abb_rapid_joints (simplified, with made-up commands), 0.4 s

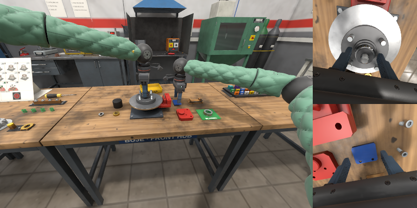R joints 97 46 -91 101 96 -93 -34, 798 -216 43, 0 0 -100, 100 -1 0, 72. L joints 123 23 -116 99 -61 75 149, 753 -9 119, 0 0 -100, -99 11 0, 60. Torso joints 478. Base. Head -6 31. Camera 153 -11 410, 85 -9 -53, -10 -99 0
T_ROB_R: MoveAbsJ [97.3,45.6,-91.1,100.6,95.5,-92.9,-34.4], v10, fine, tool0;
T_ROB_R: g_MoveTo 72.1;
T_ROB_L: MoveAbsJ [123.4,22.8,-116.4,98.9,-61.2,74.8,148.8], v10, fine, tool0;
T_ROB_L: g_MoveTo 60.0;
Set_torso [478.3];
Set_base [0.0,0.0,0.0];
Set_head [-5.8,31.2];

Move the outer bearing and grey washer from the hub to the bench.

T_ROB_L: MoveAbsJ [123.4,22.7,-116.4,98.8,-61.1,75.0,148.7], v10, fine, tool0;
T_ROB_L: g_MoveTo 32.7;
